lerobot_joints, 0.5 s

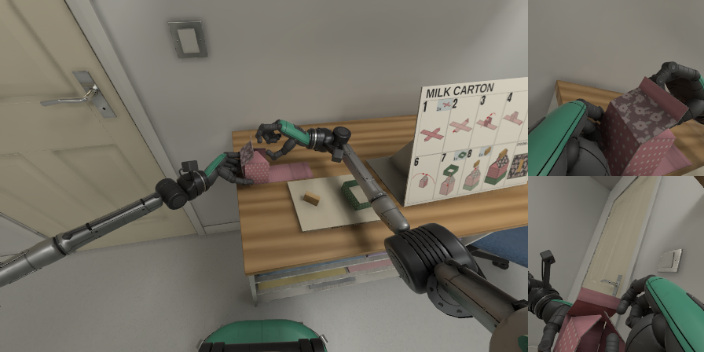R joints 46 15 -23 61 118 -74 -70, 563 -7 96, -11 84 -53, 26 54 80, 15, tips 17 26 106, 17 68 108, 6 44 74, -10 40 66, -21 39 60. L joints 43 49 -62 101 56 -4 66, 540 28 31, 9 -91 -40, -99 -3 -16, 45, tips 14 -7 124, 15 -91 126, 7 -43 70, -10 -41 62, -21 -40 56. Torso joints 239. Base. Head -2 41. Camera 140 -2 449, 67 -2 -74, -3 -100 0
{"right_j1.pos": 46.4, "right_j2.pos": 14.6, "right_j3.pos": -22.8, "right_j4.pos": 61.0, "right_j5.pos": 117.8, "right_j6.pos": -74.1, "right_j7.pos": -70.4, "right_grip.pos": 16, "right_thumb_x.pos": 17.2, "right_thumb_y.pos": 25.7, "right_thumb_z.pos": 106.3, "right_index_x.pos": 17.5, "right_index_y.pos": 67.8, "right_index_z.pos": 107.8, "right_middle_x.pos": 6.4, "right_middle_y.pos": 43.6, "right_middle_z.pos": 74.1, "right_ring_x.pos": -9.9, "right_ring_y.pos": 40.2, "right_ring_z.pos": 66.3, "right_little_x.pos": -21.2, "right_little_y.pos": 39.1, "right_little_z.pos": 59.7, "left_j1.pos": 43.1, "left_j2.pos": 48.8, "left_j3.pos": -62.5, "left_j4.pos": 100.8, "left_j5.pos": 56.4, "left_j6.pos": -3.5, "left_j7.pos": 65.6, "left_grip.pos": 47, "left_thumb_x.pos": 14.4, "left_thumb_y.pos": -6.9, "left_thumb_z.pos": 123.8, "left_index_x.pos": 15.3, "left_index_y.pos": -90.8, "left_index_z.pos": 126.1, "left_middle_x.pos": 6.6, "left_middle_y.pos": -43.5, "left_middle_z.pos": 69.9, "left_ring_x.pos": -10.2, "left_ring_y.pos": -40.7, "left_ring_z.pos": 61.7, "left_little_x.pos": -21.3, "left_little_y.pos": -40.0, "left_little_z.pos": 55.8, "t1.pos": 239.5, "forward.pos": 0.0, "left.pos": 0.0, "turn_left.pos": 0.0, "pan.pos": -1.7, "tilt.pos": 40.6}

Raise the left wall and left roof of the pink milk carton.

{"right_j1.pos": 44.3, "right_j2.pos": 14.3, "right_j3.pos": -22.9, "right_j4.pos": 62.1, "right_j5.pos": 116.9, "right_j6.pos": -73.0, "right_j7.pos": -71.8, "right_grip.pos": 16, "right_thumb_x.pos": 17.4, "right_thumb_y.pos": 25.0, "right_thumb_z.pos": 105.5, "right_index_x.pos": 16.7, "right_index_y.pos": 67.9, "right_index_z.pos": 107.6, "right_middle_x.pos": 5.9, "right_middle_y.pos": 43.7, "right_middle_z.pos": 74.3, "right_ring_x.pos": -10.2, "right_ring_y.pos": 40.3, "right_ring_z.pos": 65.6, "right_little_x.pos": -20.8, "right_little_y.pos": 39.2, "right_little_z.pos": 59.0, "left_j1.pos": 43.1, "left_j2.pos": 48.8, "left_j3.pos": -62.4, "left_j4.pos": 100.8, "left_j5.pos": 56.4, "left_j6.pos": -3.5, "left_j7.pos": 65.6, "left_grip.pos": 45, "left_thumb_x.pos": 14.1, "left_thumb_y.pos": -7.8, "left_thumb_z.pos": 123.8, "left_index_x.pos": 15.4, "left_index_y.pos": -90.5, "left_index_z.pos": 126.3, "left_middle_x.pos": 6.6, "left_middle_y.pos": -43.4, "left_middle_z.pos": 70.6, "left_ring_x.pos": -10.3, "left_ring_y.pos": -40.7, "left_ring_z.pos": 61.5, "left_little_x.pos": -21.5, "left_little_y.pos": -40.2, "left_little_z.pos": 55.8, "t1.pos": 239.5, "forward.pos": 0.1, "left.pos": 0.0, "turn_left.pos": 0.0, "pan.pos": -1.9, "tilt.pos": 40.6}
